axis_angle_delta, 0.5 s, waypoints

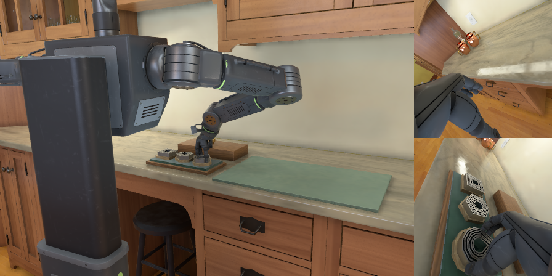R 452 -60 47, 0 0 -100, 68 73 0, 54, tips 13 6 105, 20 72 105, 5 73 105, -8 35 48, -18 34 44. L 269 541 200, 0 0 -100, -71 -70 0, 81, tips 13 10 103, 18 -89 104, 3 -90 105, -11 -90 102, -24 -88 86. Base. Camera -660 -617 403, 88 42 -22, 43 -90 -3

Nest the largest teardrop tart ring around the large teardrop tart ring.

right position: 0.1 0.0 -0.1; gripper: 6.6; thumb: 0.0 -0.8 0.0; index: 0.0 0.8 0.0; middle: 0.0 0.8 0.0; ring: 0.0 0.0 0.1; little: 0.0 0.0 0.1
left position: 0.0 0.0 0.0; rotation: 0.98 -0.21 -0.01 0.1
base: 0.0 0.0 0.0
